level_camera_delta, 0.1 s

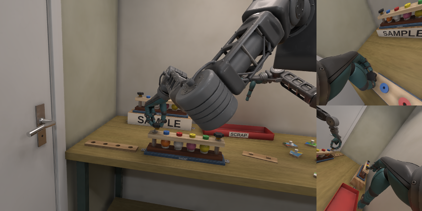R 450 166 1176, -49 87 5, -86 -50 12, 96, tips 15 -12 123, 21 106 124, 4 106 125, -13 107 122. L 10 272 879, 9 100 1, 76 -6 -64, 30, tips 15 -23 124, 24 -68 125, 6 -67 125, -10 -43 56. Base. Camera 1263, 1 22 98, 100 -6 0

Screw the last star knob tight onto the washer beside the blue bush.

R500500500t500500500 L500498500500500500485t502473492i498513496m499512496r500501501
